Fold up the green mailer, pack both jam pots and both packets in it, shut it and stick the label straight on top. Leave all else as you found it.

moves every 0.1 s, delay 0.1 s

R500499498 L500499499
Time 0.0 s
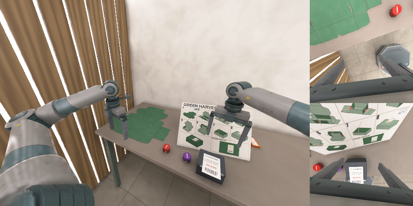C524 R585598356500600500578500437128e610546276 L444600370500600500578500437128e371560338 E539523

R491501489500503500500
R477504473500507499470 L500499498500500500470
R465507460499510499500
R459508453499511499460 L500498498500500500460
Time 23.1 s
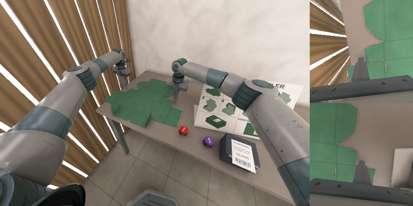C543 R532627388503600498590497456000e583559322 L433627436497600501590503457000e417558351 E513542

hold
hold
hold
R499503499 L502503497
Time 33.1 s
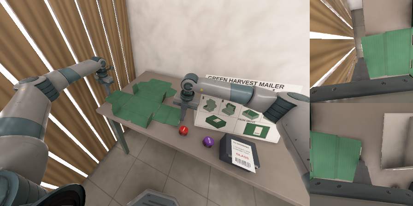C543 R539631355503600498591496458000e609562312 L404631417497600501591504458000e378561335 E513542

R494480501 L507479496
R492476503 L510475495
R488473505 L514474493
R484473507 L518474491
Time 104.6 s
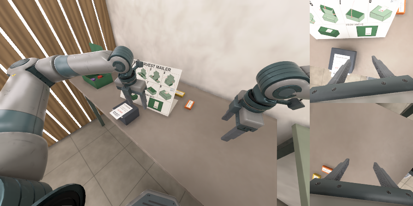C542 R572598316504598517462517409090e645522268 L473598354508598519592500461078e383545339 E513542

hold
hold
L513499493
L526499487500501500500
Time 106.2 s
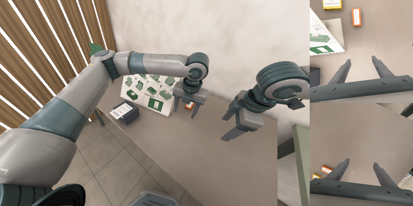C542 R572597316504598517461517409090e645522268 L538602345506599514588501452078e453543353 E513542

L546518562500504499500
L542518563500503499500
L538518563500503499500e544512489
L532516560501503499500e543508487
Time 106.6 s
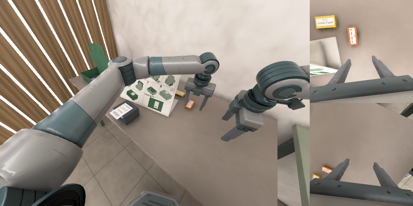C543 R572597316504598517461517409090e645522268 L555609366507599512586500448078e468548349 E513542

L524513549
L515509536501502499500
L507504522
hold
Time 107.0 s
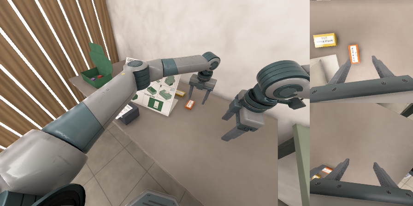C543 R571597315504598517462517409090e644522268 L564613382507599511584500446078e479550345 E513542

L499500504
L498499501501500500500
hold
hold
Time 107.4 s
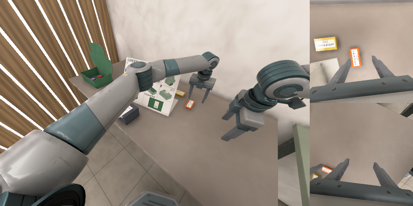C543 R572597315504598517462517409090e645522268 L565613384507599511584500446078e480550345 E513542

hold
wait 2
L498498500
hold
hold
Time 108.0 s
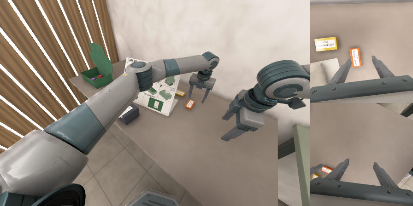C543 R572597315504598517461517409090e645522268 L564613384507599512584500446078e480550345 E513542

hold
L491514505
L484528510500501500500
L483537511
L488534507
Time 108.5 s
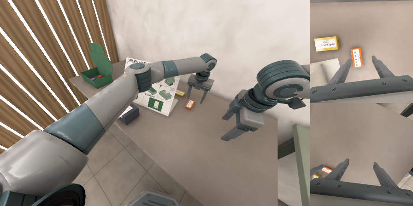C542 R572597316504598517461517409090e645522268 L561619386507599511584500445078e477555347 E513542

L494527502
L497519499
L499510499
hold
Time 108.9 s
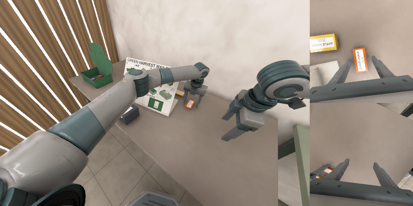C543 R572597315504598517461517409090e645522268 L560628387507599511583500445078e476560347 E513542

L499501500
hold
L499499499500500500497
L499498499500500500497
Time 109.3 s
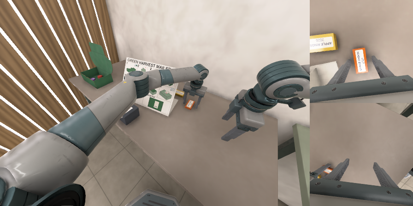C543 R572597315504598517462517409090e645522268 L560629388507599511583500445078e476560347 E513542

L499498499500500500497
hold
L499499499500500499497
hold
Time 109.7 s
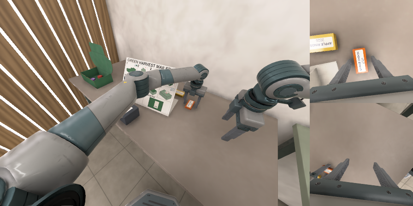C543 R572597315504598517462517409090e645522268 L560629388507599511584500445070e476560347 E513542

L498499499500500500497
hold
L499499499501500500497
hold
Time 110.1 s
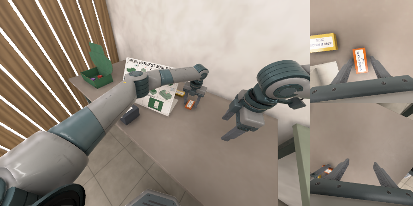C543 R572597315504598517462517409090e645522268 L560629388507599511584500445064e476560347 E513542

L499499499500500500497
hold
L499498499500500500497
hold
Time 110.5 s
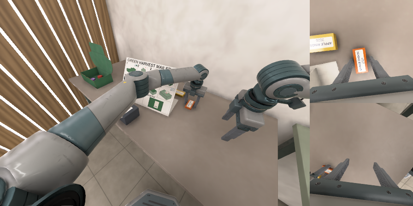C543 R572597315504598517462517409090e645522268 L560629388507599511584500445058e476560347 E513542

L498499499500500500497
L498499499
L498499499500500500497
hold
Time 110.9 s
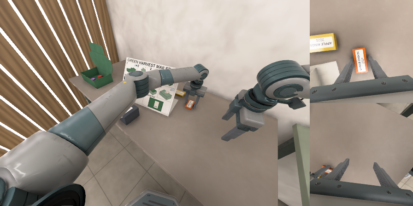C543 R572597315504598517462517409090e645522268 L559629387507599511584500445052e476560347 E513542

L499499499500500499497
hold
L499499499500500500497
hold
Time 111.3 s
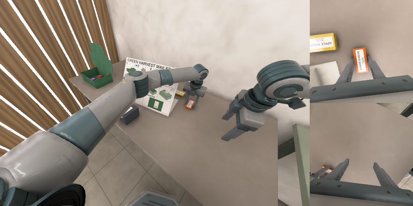C543 R572597315504598517462517409090e645522268 L559629387508599511583500445046e475560347 E513542

L499498499500500500497
hold
L499499499500500500497
Le503498498
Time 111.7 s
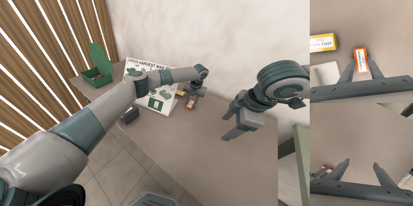C543 R572597315504598517462517409090e645522268 L560629387507599511583500445045e476560347 E513542

L499499499500500500497
hold
L499499499500500499497
L499498499500500500497
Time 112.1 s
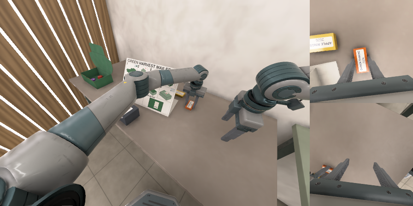C543 R572598315504598517461517409090e645522268 L560630387507599511583500445045e476560347 E513542

L499494499501500500497
L501488498501500500497
L504478495500500500497
L508467492500500500497
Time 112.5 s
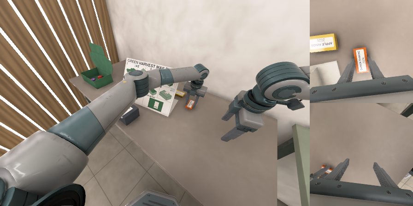C543 R572598315504598517462517409090e645522268 L560627387507599512583500445045e476558347 E513542

L511458489500500500497
L513453487500500500497
L511460489500500500497
L506475493500500500497
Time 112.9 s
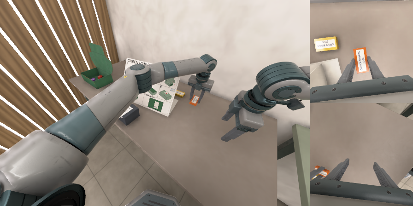C542 R572598315504598517461517409090e645522268 L565612383507599512583501445045e480551345 E513542

L502489497500500500497
L499497499500500500497e502497498
L498499499500500499497
L498499499500500499497
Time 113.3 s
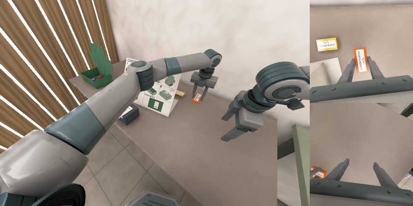C543 R571598315504598517462517409090e645522268 L565610383507599512583500445045e481548345 E513542

L498498499500500500497
L499499499500500500497
L499499499500500500497
L496497494500500500497
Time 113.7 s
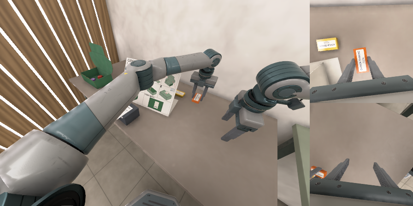C543 R572598315504598517462517409090e645522268 L565610383507599512584500445045e480548345 E513542

L489493485500499500497
R503499504 L480488471501499499497
R511499512500501501500 L470483457501498499497e460493514
R523499525500502503500 L461481447501497499497e453489514
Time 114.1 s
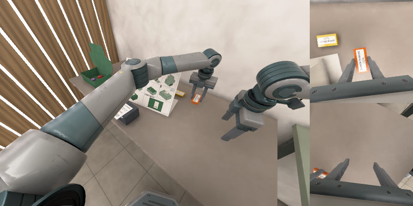C543 R573598317504598517461517409090e645523267 L560607375508599513584500446045e471547348 E513542

R535499538500502505500 L455480441500497500497e451489512
R542499550501503506500 L451482440500497500497e452491510
R542500559501503506500 L448485441500497500500e456490507
R533501567501503506500 L444488443500496500497
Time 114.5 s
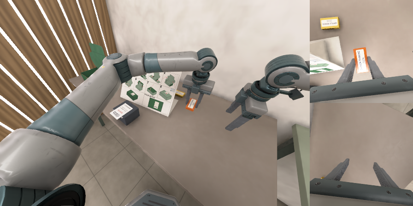C542 R586598333497599517457514411090e649529263 L544601355509598515586500449045e454543352 E513542

R520502573501504506500 L440490447500496500500
R506502576502504506500e479505541 L435492456500496500500
R493503577502504506500 L429493469500496500500
R484503577502503506500 L425495486500496500500
